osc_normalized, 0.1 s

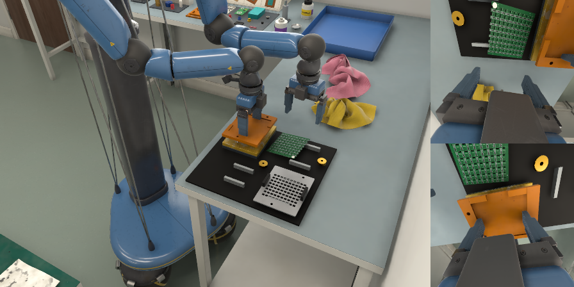R 383 164 75, 0 1 -100, 35 -94 -1, 85. L 477 303 93, 0 0 -100, -97 -23 0, 94. Base. Camera 1072 -511 822, -60 46 -65, 64 77 -5

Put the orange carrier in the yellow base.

[0.000, 0.000, -0.037, 0.000, 0.000, 0.000, -1.00, 0.000, 0.000, 0.000, 0.000, 0.000, 0.000, -1.00, 0.000, 0.000, 0.000]
